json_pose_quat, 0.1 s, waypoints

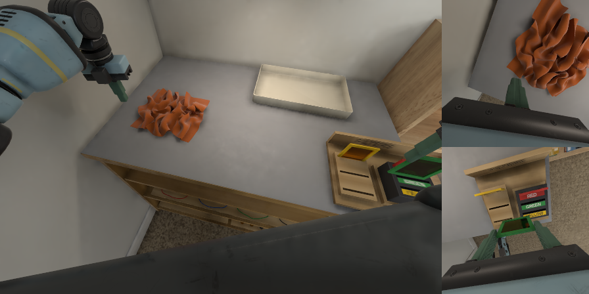R 290 -472 182, 0 0 -100, -40 -92 -1, 75. L 678 216 127, 0 0 -100, -15 -99 0, 0. Base. Head -10 55. Camera 192 -12 479, 56 -10 -82, -17 -98 0
{"right": {"position": [0.290, -0.472, 0.182], "rotation": [0.003, -0.979, 0.205, -0.002], "gripper": 0.075}, "left": {"position": [0.678, 0.216, 0.127], "rotation": [0.002, 0.997, -0.074, -0.001], "gripper": 0.000}, "base": [0.000, 0.000, 0.000], "head": [-0.174, 0.961]}

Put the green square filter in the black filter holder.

{"right": {"position": [0.289, -0.532, 0.166], "rotation": [0.002, -0.978, 0.206, -0.003], "gripper": 0.068}, "left": {"rotation": [0.003, 0.997, -0.074, -0.001]}, "head": [-0.163, 0.956]}
